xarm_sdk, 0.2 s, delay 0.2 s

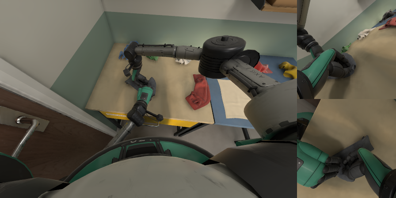R 467 -48 820, -26 -66 -70, 26 65 -71, 15, tips 15 32 124, 21 62 125, 4 62 125, -12 59 121, -28 63 109. L 414 -67 803, 53 -22 -82, -76 31 -57, 1, tips 15 -39 124, 21 -56 126, 4 -55 125, -12 -56 121, -28 -58 109. Base. Head -8 57. Camera 103 -9 1322, 46 -7 -88, -13 -99 1
right.set_servo_cartesian([467.2, -48.1, 820.2, -134.4, 0.3, 158.2])
right.set_gripper_position(130)
right.move_thumb(14.9, 32.0, 124.0)
right.move_index(21.0, 61.6, 125.3)
right.move_middle(4.0, 61.7, 125.0)
right.move_ring(-12.3, 59.5, 121.4)
right.move_little(-27.8, 63.0, 109.2)
left.set_servo_cartesian([413.7, -66.9, 803.5, -145.0, -0.3, -112.6])
left.set_gripper_position(13)
left.move_thumb(15.0, -38.7, 124.5)
left.move_index(20.9, -55.5, 125.6)
left.move_middle(4.0, -54.8, 125.0)
left.move_ring(-11.8, -56.5, 121.5)
left.move_little(-27.8, -58.4, 109.2)
base.move(0.0, 0.0, 0.0)
head.move(-7.5, 57.4)

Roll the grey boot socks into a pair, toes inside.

right.set_servo_cartesian([471.9, -41.7, 820.5, -141.8, -0.2, 157.8])
right.set_gripper_position(238)
right.move_thumb(14.5, 26.7, 124.0)
right.move_index(21.1, 67.5, 125.2)
right.move_middle(3.9, 67.6, 125.0)
right.move_ring(-12.3, 67.6, 121.7)
right.move_little(-27.8, 69.6, 109.3)
left.set_servo_cartesian([413.8, -67.0, 803.4, -145.0, -0.3, -112.6])
left.set_gripper_position(18)
left.move_thumb(15.1, -37.8, 124.3)
left.move_index(20.8, -55.6, 125.0)
left.move_middle(4.0, -55.0, 125.1)
left.move_ring(-12.8, -56.5, 121.5)
left.move_little(-27.8, -58.3, 109.2)
base.move(0.0, -0.1, 0.0)
